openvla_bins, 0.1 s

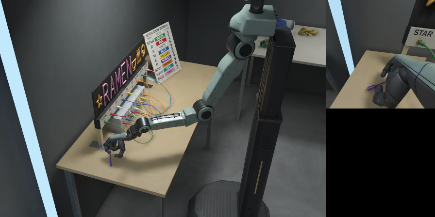R -284 264 2040, -28 94 20, -84 -34 42, 16, tips 22 32 129, 23 80 131, 8 52 89, -13 49 79. Base. Camera 2305, 0 -81 -59

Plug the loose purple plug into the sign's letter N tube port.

128 131 129 128 128 128 34 128 128 128 128 128 128 128 128 128 128 128 128 128 128 128
